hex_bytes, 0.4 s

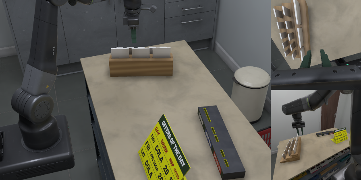R -36 808 1412, -1 100 -1, 3 -1 -100, 26. Base. Camera 1047, -2 62 79, 100 4 0

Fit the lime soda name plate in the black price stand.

96751AA148107FB8BBC26800800800
